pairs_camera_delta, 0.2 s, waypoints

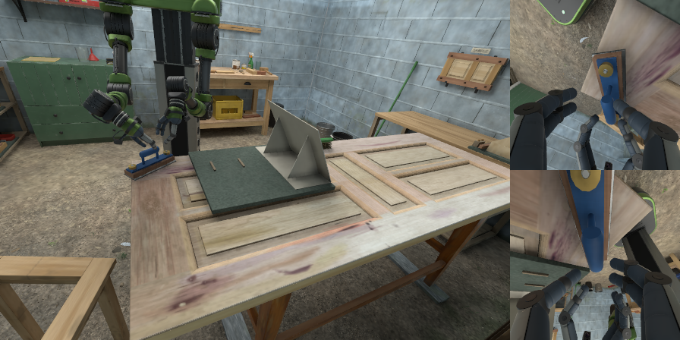R -452 -108 1003, 22 48 85, -85 -34 41, 40, tips 0 -29 145, 12 30 147, -12 27 146. L -413 -151 1059, -53 78 33, 60 63 -50, 52, tips 0 35 145, 12 -34 147, -12 -34 147. Base. Camera 1373, 10 -86 -51

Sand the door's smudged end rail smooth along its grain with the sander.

R: position x=-15 y=-19 z=-19 grip=+5 thumb thumb_x=+0 thumb_y=-3 thumb_z=+1 index index_x=+0 index_y=+1 index_z=+0 middle middle_x=+0 middle_y=+3 middle_z=+0 | L: position x=-6 y=-7 z=-9 rotation rx=+6.2 ry=-20.3 rz=+4.0 grip=+1 thumb thumb_x=+0 thumb_y=+0 thumb_z=+0 index index_x=+0 index_y=+0 index_z=+0 middle middle_x=+0 middle_y=+0 middle_z=+0 | base forward=+0 left=+0 turn_left=+0.0
